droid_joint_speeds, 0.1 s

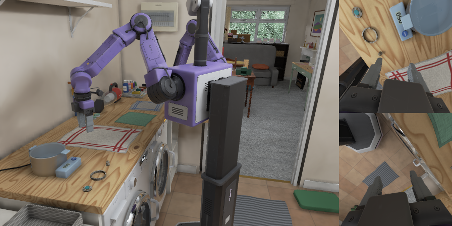R joints 153 -6 0 131 19 -25 -90, 380 -237 987, 1 -1 -100, 100 -4 1, 66. L joints 152 -11 -54 128 55 -58 24, 306 470 1092, 0 0 -100, 99 -10 1, 60. Torso joints 837. Base. Camera -602 1004 1509, 60 -73 -33, -77 -64 1

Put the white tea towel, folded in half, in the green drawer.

[0.00, 0.00, 0.00, 0.00, 0.00, 0.00, 0.00, 0.30, 0.00, 0.00, 0.00, 0.00, 0.00, 0.00, 0.00, 0.36, 0.000, 0.000, 0.000, 0.56]
